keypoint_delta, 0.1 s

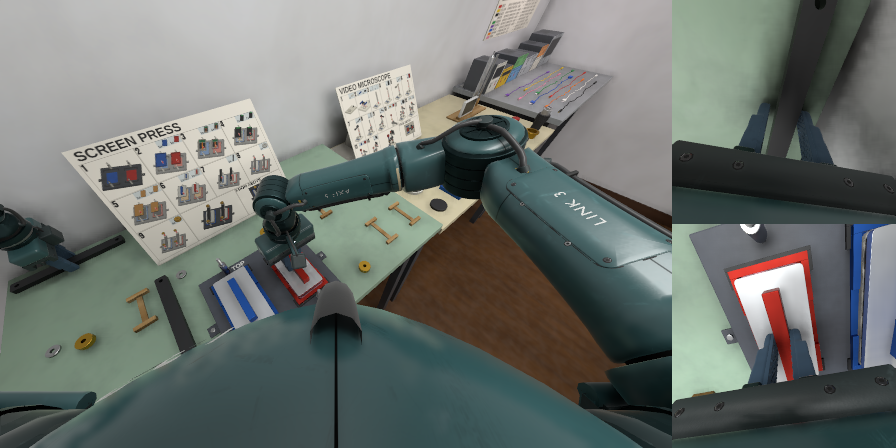R -102 468 272, 0 100 0, -77 0 -64, 16. L -691 506 299, -10 99 11, -66 -15 74, 34. Base. Head 0 50. Camera 523, 0 77 64, 100 0 0

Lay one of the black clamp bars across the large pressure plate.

R500501500496499496505499503 L500500499514506486508498492 B500500500 E499500
